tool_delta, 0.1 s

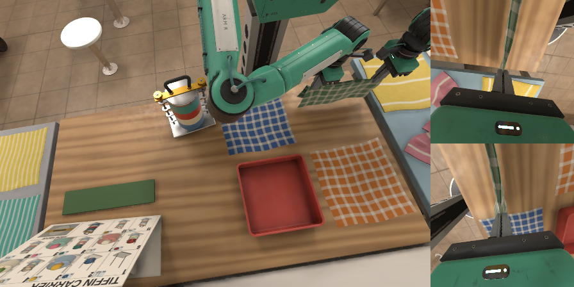R 325 613 452, 0 100 0, 10 0 -99, 2. L 542 613 472, -1 100 0, -11 0 99, 2. Base. Camera 763, -6 93 36, 100 6 0

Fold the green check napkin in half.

R500510513500500500498 L500490513500500500498
